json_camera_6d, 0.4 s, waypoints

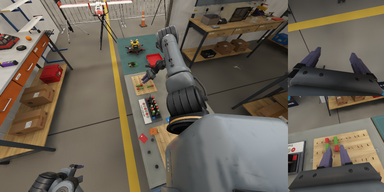R -5 -140 891, -68 56 48, -27 -79 55, 27. L -375 455 531, 0 57 82, -8 82 -57, 94. Base. Head -85 55. Camera 716, 0 -57 -82
{"right": {"position": [-0.005, -0.140, 0.891], "rotation": [-0.683, -0.245, -0.688, -0.267, -0.793, 0.547], "gripper": 0.027}, "left": {"position": [-0.375, 0.455, 0.531], "rotation": [0.997, 0.067, -0.046, -0.081, 0.819, -0.568], "gripper": 0.094}, "base": [0.000, 0.000, 0.000], "head": [-1.490, 0.964]}

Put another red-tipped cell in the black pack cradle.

{"right": {"position": [-0.019, -0.116, 0.918], "rotation": [-0.684, -0.245, -0.687, -0.267, -0.793, 0.548], "gripper": 0.027}, "left": {"position": [-0.375, 0.455, 0.531], "rotation": [0.997, 0.067, -0.046, -0.081, 0.819, -0.568], "gripper": 0.094}, "base": [0.000, 0.000, 0.000], "head": [-1.488, 0.964]}
